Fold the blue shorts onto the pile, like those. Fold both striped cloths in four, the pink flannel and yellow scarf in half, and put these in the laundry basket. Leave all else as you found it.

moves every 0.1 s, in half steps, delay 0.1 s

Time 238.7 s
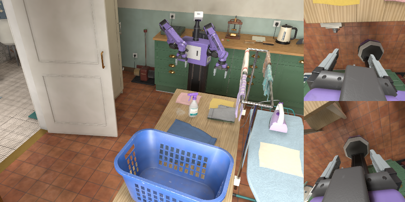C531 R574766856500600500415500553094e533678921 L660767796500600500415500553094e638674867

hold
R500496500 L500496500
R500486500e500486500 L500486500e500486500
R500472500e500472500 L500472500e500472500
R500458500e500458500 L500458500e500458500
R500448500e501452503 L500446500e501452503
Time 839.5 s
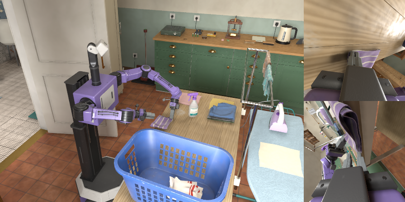C531 R504800680595526517472595516018e456741599 L538802674481583448471444422005e485732752

R492496498
R490498498502500501500 L500498500500500500504
R490498498508504502500 L501496503
R489500495514508502503 L502496505502500501500
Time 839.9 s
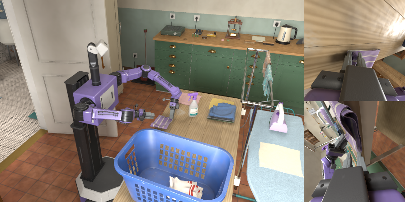C531 R502799680595526517471594517018e456742599 L538802674481583447472444422019e485732752

R488502492521512503500 L504494511503500499500
R487502490527514504500 L503492517504500500503
R488502488531514503500e491536481 L505490522
R487502485531514503503e490538478 L505488522503500499500
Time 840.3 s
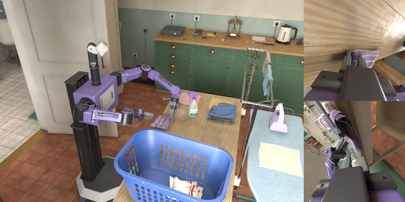C531 R500799678596526514471590532021e455747596 L539801676481584449472446421022e484731753

R488502483531516503500 L505488518505502498500
R490500484531516503500 L500488513508504497500
R491498485534516502500 L498486508509506495500
R491498485537514502500 L497484507509508495504
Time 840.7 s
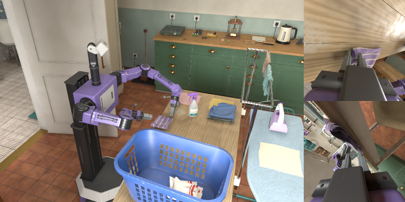C531 R498800676596526509473580553024e453753593 L539798680482586452470449420022e484729754

R490498484537514502500 L497480507511510496500
R490498484537514502503e494514493 L495480506511510496500
R491498485537516502500e499504497 L493478506511510494500
R491498485537516502500e500500500 L492478507511510494503
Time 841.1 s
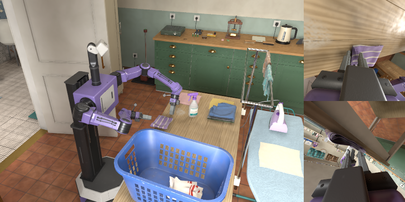C531 R496799673597525506478565573027e452756591 L539795681482589459463455418026e484727754

R491496485537516502500e495510496 L492478507511510494500
R491498485536516503500e495510491 L490480507511510496500
R493498486536516503500e496508494 L489482504511510496500
R493498486537516502503e499502497 L489484504511510496500
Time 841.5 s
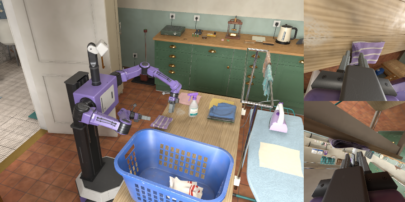C531 R495799670597525502486545588027e451758590 L537791682483593467457462418029e484725754

R492500488536516499500e500500500 L488486503510516493500
R494500489536516499500e498502499 L485490504508522493503
R494500489537514497500e495510496 L485490504508524493500
R495500487537514497500e494512495 L485490504508526493500
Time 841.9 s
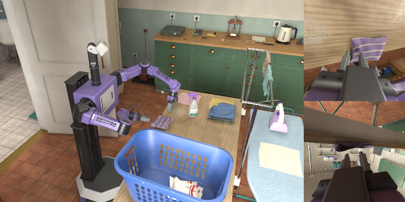C531 R494799668597525499495523597030e451758589 L535788683484595474446469422032e483724754

R495500487534514498500e496510498 L485490504508524493500
R496500489534516498503e497506501 L482490505508526493500
R495500491532514497500e496510500 L481492507508524493500
R495500491532514497500e494512499 L480492506508524493500
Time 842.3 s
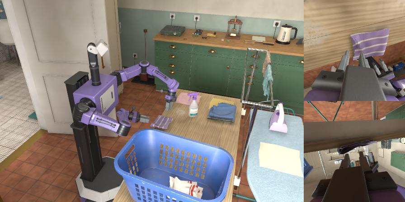C531 R493799665597524495505500600030e450760589 L532787684485597482433476430032e483723755

R496500489532514497500e493514497 L480492506506522492500
R496500489531514499504e495510497 L478492505507522494500
R495500491531514499500e498504499 L478494505507522494500
R497502492529512498500e499502502 L479496503507522494500
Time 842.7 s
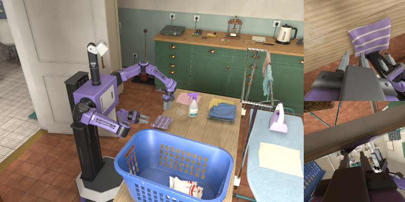C531 R492799664597524492514479597034e449762588 L528785685487598488422482440032e482722756

R497502492529512498500 L479496503506522492500
R497502492529512498500 L478496505506522492503
R496500494529512498500e494512499 L478496505507522494500
R496500494528512497500e498502504 L478498505507520494500
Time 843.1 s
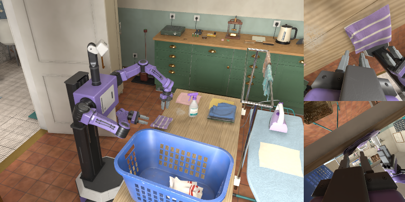C531 R491799662596525489521461590034e448764588 L524785686491599494413489451035e480722758

R497500497519508498500 L486498502
L493500501501506498500
hold
hold
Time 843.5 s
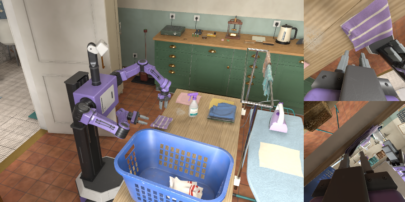C531 R491799662596526487524451584034e448764588 L521784686492600496410492458035e480721758

hold
R500500500
hold
R500502500e500490504 Le503496499
Re499484506 Le503490499
Re499478506 Le503484499
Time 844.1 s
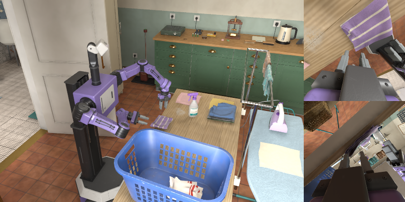C531 R491799662596525487524451584034e448762589 L521784686492600496410492458035e480721758

Re497478507 L498502499e503480497
Re496474509 Le503476497
Re496470509 Le503472497
Re495466511 Le504470495
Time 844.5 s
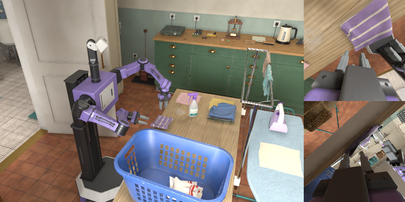C531 R491799662596525487524451584034e447757590 L521785686492600496410492458035e480716758

Re494464513 Le504468495
Re493462515 Le504466495
Re492462516 Le505464494
Re492462516 Le505464494
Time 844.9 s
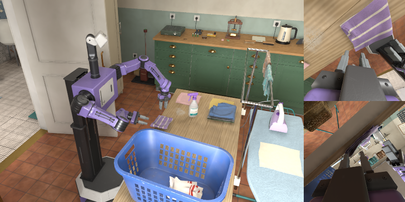C531 R491799662596525487524451584034e446752592 L521785686492600496410491458035e481712757

Re492464516 L500500500e506466492
Re492466516 Le506468492
Re491466516 Le506468492
Re490466517 Le506468492
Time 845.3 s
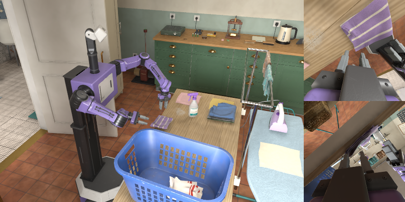C531 R491799662596525487524451584034e445744596 L521785686492600496410491458035e483704755

Re490468517 Le506468492
Re491470516 Le506472492
R500498500e491476514 L500498500e505476494
Re492478512 Le505480494
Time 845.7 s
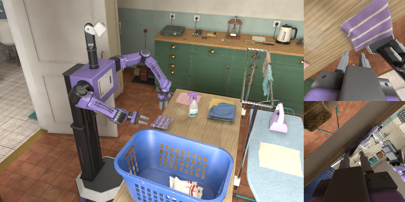C531 R491799662596525487524451584034e443739599 L521785686492600496410491458035e484698754

Re494484508 Le503484495
L500498500
Re497492505 Le501494498
hold
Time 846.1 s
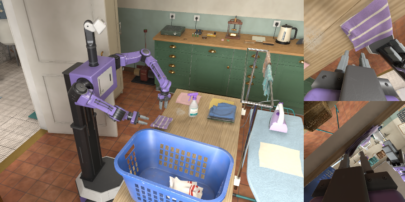C531 R491800662596525487524451584034e442737600 L521785686492600496410491458035e484696753

hold
hold
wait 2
Le509478491
Re500500500 Le515458483
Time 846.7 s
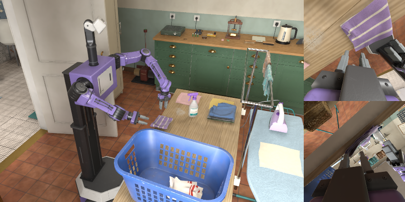C531 R491799662596526487524451584034e442736601 L521784686492600496410492458035e484696753

Le515444476
L498498499e515440472
Le515436467
L500498500e517436457
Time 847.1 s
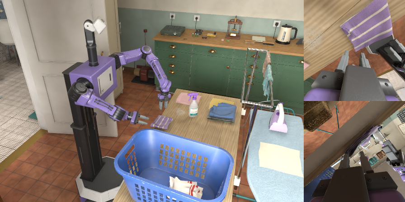C531 R491799662596526487524451584034e442736601 L521784686493600496410492458035e487684748

Le516434450
Le514438445
Le511436439
Le509440434
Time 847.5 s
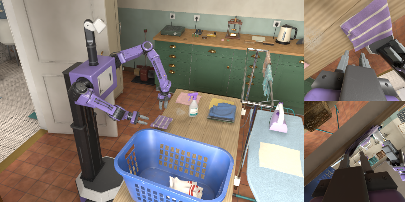C531 R491799662596525487524451584034e441736601 L521785686492600496410491458035e490675741

Le505452441
hold
hold
hold
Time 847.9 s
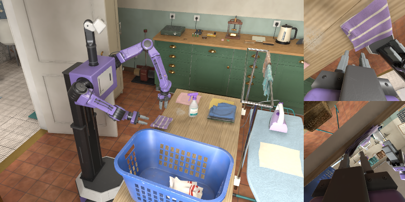C531 R491799662596525487524451584034e442736601 L521784686493600496410492458035e491666731

R498500499504504500503 L489504506500506491500
R497502497512506499500 L476508509499514482500
R495502496517508497500 L467510509500518476500
R495502496517508497500 L465508508498520475503
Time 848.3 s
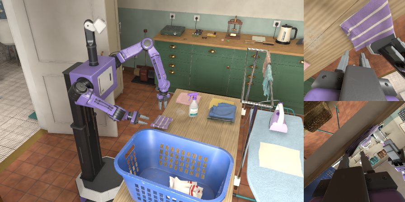C531 R491800661596526486526448581037e441737601 L519785688499600496407498463035e490662729

R495502496517510497500 L468508507497518477500
R498502495516508499500 L472510509498518479500e493462433
R497504497516508499503 L470512508500518480504e498486475
R497504497517508497500 L470514508499520478500e501520551
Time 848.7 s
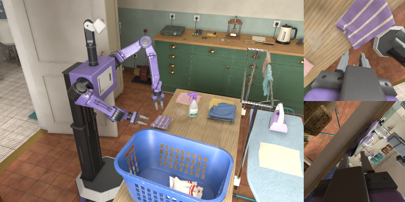C531 R490800661595525483529440574037e439739600 L514787689512599495404510472035e488656720

R497504497519510498500 L473514505496522474500e501550604
R497502497520510496500 L480514504495524469500e496566615
R497502497519510498503e497502505 L486516502497526468503
R497504497521510498500e502496510 L487516499502526466500
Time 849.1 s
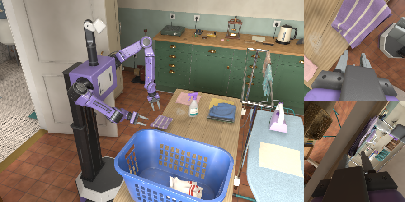C531 R490801660595526481532430563043e438741600 L508790690529595490405528487042e488665737

R500502496521510498500 L488516497506528468500
R498504495521512498500 L487518499508528468500
R498504495521512498503 L489520499508528468503
R497504497521510497500 L488522501508528468500
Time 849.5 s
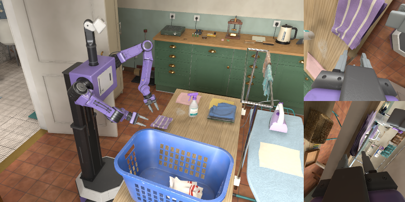C531 R489801659593528477536422551046e437741601 L506793690546588487412547505045e489676743

R499502497519508498500 L489518499506522472500e511544494
L494510499503514484500e519510465
Le526478435
Le526466415
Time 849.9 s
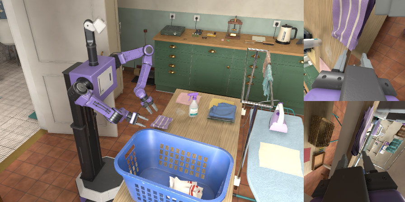C531 R489802659593529476537417541046e437742600 L504796690556581483421559517045e491681741

Le523468407
Le518472405
Le511476408
R500500500503502499500 L499502502502502496500e509484399
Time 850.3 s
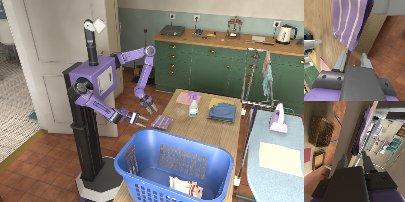C531 R489802659593529476537417541046e437742600 L504796690557581483421559518045e496674721

R499502497509504500500e504498502 L497508501504510486500e507508369
R499502497516508499503 L495514497506518477503e509538394
R500504496518508499500 L494518495508524473500e508560440
R499504497521510498500 L495520496507522470500e509572484
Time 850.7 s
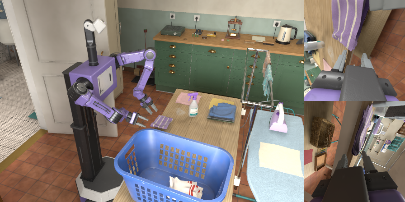C531 R489802658592530475537414534049e437742600 L504798690563575480429566525048e497679703

R499504497522510499500e499502497 L498520499501516470500e508574493
R499506497525512498504e504496502 L498518499494506471500e505576494
R503506495526512496500 L502516496488498473500e502572496
R503506495528512496500 L503514493483492475503e497574505
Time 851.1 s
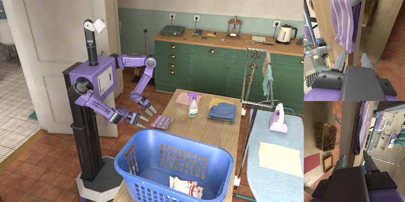C531 R489803658591533474539410521053e436742600 L503801690572564475443576531048e498689702

R504506495528512497500e503496497 L506512492481490474500e495570506
R505508494528512497504 L507512494480490476500e492568507
R507508494526510496500e507492499 L509512495482490476500e489564504
R507508494525510498500 L509512495484490477500e489556504
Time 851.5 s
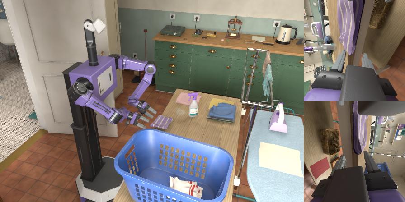C531 R490804657589536473537407499057e437741600 L505804688584546473457589518051e497706703

R506504496516506499500 L506508496
L501504498496498494500
R500500500 L500500500
hold
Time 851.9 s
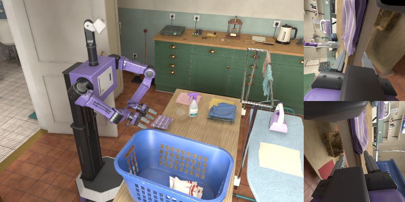C531 R491805656589538473536407489057e437741599 L506806688589538473464593511051e496710703

hold
R513500495 L513500495e499492478
R527500490 L525500489e498486457
R535498485 L534500483e497484454
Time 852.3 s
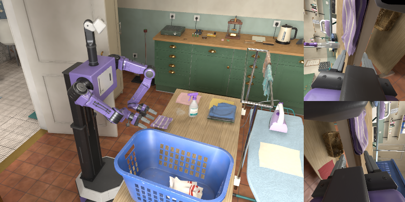C531 R493805656589538473536407489057e438740599 L508806687589538473464593511051e496709699

R535500485 L534500483
R535500485 L534500485
R534500487 L531500486
R523500493 L519500491
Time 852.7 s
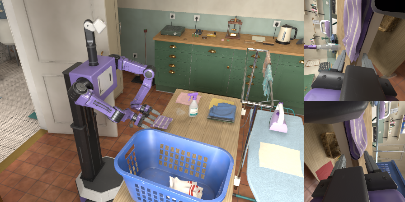C531 R500805653589537473536407489057e440738599 L514806684589538473464593511051e495707694

L509500495
hold
R500498500500500500489 L500500500500500500492
L500498500
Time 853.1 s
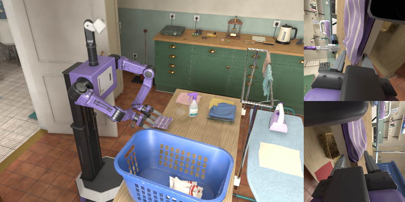C531 R501805652589538473536407489055e441737599 L515806683589538473464593511049e495706694

R500498500
hold
hold
R500500500500500500491 L500500500500500500492
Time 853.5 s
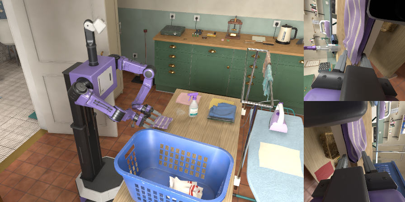C531 R501805652589538473536407489046e441737599 L515806683589538473464593511043e495706694

R500498500 L500498500
R500498500500500500490 L500498500500500500491
hold
L500498500
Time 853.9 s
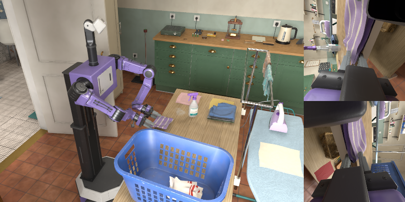C531 R501805653589538473536407489027e441737599 L515805683589538473464593511026e495706694

R500498500
R500498500500500500490 L500498500500500500491
hold
L500498500
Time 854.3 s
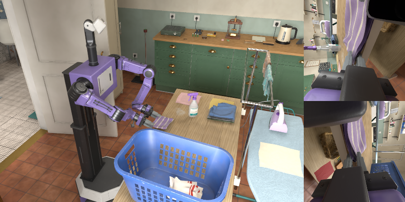C531 R501804652589537473536407489018e441737599 L515805683589538473464593511017e495706694

hold
R500500500500500500491 L500498500500500500492
R500498500
hold
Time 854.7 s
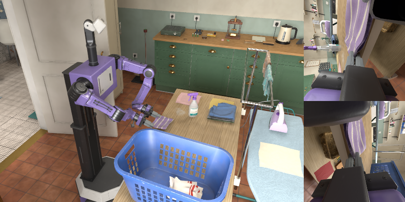C531 R501804653589537473536407489008e441737599 L515805683589538473464593511008e495705694

R500498500500500500495 L500500500500500500495
hold
L499504502
hold
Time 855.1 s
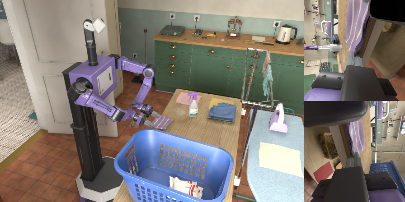C531 R501803652589536473535407490004e441737599 L516804683589536473465593511005e496705694

hold
hold
R503486497503500508500 L500486500501500507500
R508468497505500513500 L505466498503500512500
R517446492507502523500 L512442492506500520500
